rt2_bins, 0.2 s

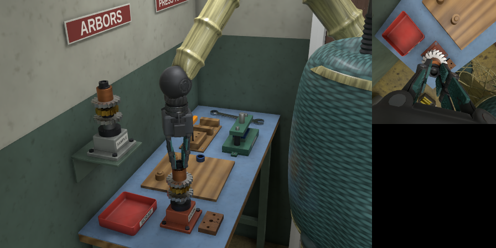R 433 254 220, 1 1 -100, -56 -83 -1, 21. Camera -290 872 774, 67 -61 -42, -68 -73 -3

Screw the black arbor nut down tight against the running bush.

0 128 128 128 126 127 129 169
